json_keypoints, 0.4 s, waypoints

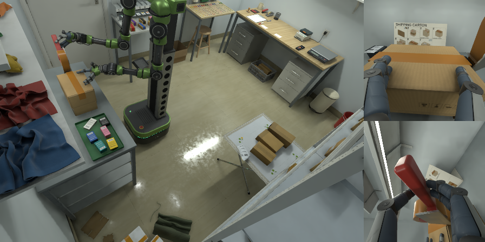R 646 -303 349, 94 34 -8, 3 -32 -95, 16, tips 0 -20 145, 12 11 143, -12 17 146. L 588 -5 227, 97 5 -22, 4 -100 -7, 126, tips 0 75 146, 12 -74 147, -12 -74 147. Base. Camera 809 1331 1333, -46 -43 -77, -81 57 16
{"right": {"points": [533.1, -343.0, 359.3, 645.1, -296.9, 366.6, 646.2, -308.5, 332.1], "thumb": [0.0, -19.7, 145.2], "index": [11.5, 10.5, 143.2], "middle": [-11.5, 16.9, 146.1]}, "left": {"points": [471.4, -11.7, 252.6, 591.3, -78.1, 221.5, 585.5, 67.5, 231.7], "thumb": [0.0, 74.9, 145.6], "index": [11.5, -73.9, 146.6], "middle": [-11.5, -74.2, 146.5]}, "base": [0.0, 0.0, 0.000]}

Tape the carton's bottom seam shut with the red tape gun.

{"right": {"points": [534.9, -347.4, 323.2, 646.5, -302.2, 324.7, 646.5, -306.5, 303.4], "thumb": [0.0, 13.5, 128.0], "index": [11.5, -9.5, 133.7], "middle": [-11.5, -12.4, 132.6]}, "left": {"points": [471.0, -11.8, 247.7, 590.8, -77.4, 214.7, 584.6, 68.1, 226.4], "thumb": [0.0, 73.7, 146.1], "index": [11.5, -73.3, 147.5], "middle": [-11.5, -70.3, 147.9]}, "base": [0.1, 0.0, 0.000]}
